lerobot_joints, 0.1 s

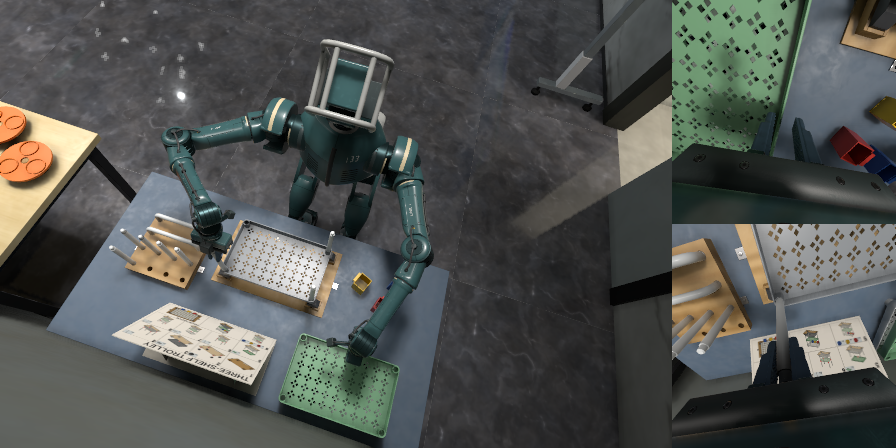R joints 91 56 -83 105 81 -87 49, 506 -263 870, 27 0 -96, 0 100 0, 16. L joints 95 22 -120 45 -65 74 -73, 624 256 753, 0 -1 -100, -100 1 0, 26. Torso joints 246. Base. Camera 763 111 1949, -42 -3 -91, -30 95 10
{"right_j1.pos": 91.5, "right_j2.pos": 55.9, "right_j3.pos": -82.9, "right_j4.pos": 104.6, "right_j5.pos": 81.3, "right_j6.pos": -87.4, "right_j7.pos": 48.6, "right_grip.pos": 14, "left_j1.pos": 95.0, "left_j2.pos": 22.3, "left_j3.pos": -120.2, "left_j4.pos": 45.1, "left_j5.pos": -65.5, "left_j6.pos": 74.0, "left_j7.pos": -72.5, "left_grip.pos": 23, "t1.pos": 246.1, "forward.pos": 0.0, "left.pos": 0.0, "turn_left.pos": 0.0}

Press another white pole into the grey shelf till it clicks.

{"right_j1.pos": 91.0, "right_j2.pos": 56.0, "right_j3.pos": -83.3, "right_j4.pos": 104.8, "right_j5.pos": 80.8, "right_j6.pos": -86.8, "right_j7.pos": 48.7, "right_grip.pos": 0, "left_j1.pos": 95.1, "left_j2.pos": 22.3, "left_j3.pos": -120.2, "left_j4.pos": 45.1, "left_j5.pos": -65.5, "left_j6.pos": 74.0, "left_j7.pos": -72.5, "left_grip.pos": 23, "t1.pos": 246.0, "forward.pos": 0.0, "left.pos": 0.0, "turn_left.pos": 0.0}
